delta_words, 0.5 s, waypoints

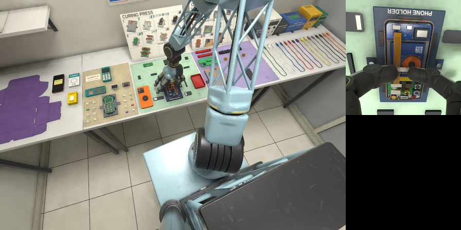R -4 789 629, -4 100 -2, -96 -4 -27, 13, tips 0 -20 158, 30 104 172, 0 16 160, -30 105 171. Base. Camera 832, 0 89 46, 100 0 0

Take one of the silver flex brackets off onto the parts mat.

R left 53 down 10 away 105 cw 1 close 13t500502499i500511492m500498499r500510493 B500500500
